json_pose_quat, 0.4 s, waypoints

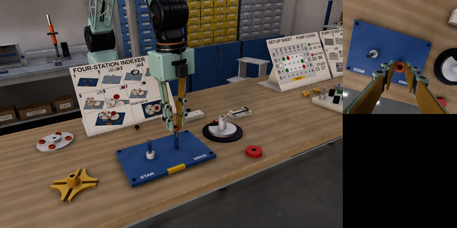R 808 95 124, 0 0 -100, -17 98 0, 31. Camera 1469 -189 494, -84 34 -43, 41 91 -6
{"arm": {"position": [0.808, 0.095, 0.124], "rotation": [0.002, 0.087, -0.996, -0.001], "gripper": 0.031}}

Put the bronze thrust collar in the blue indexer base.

{"arm": {"position": [0.808, 0.095, 0.118], "rotation": [0.002, -0.001, -1.000, -0.001], "gripper": 0.020}}
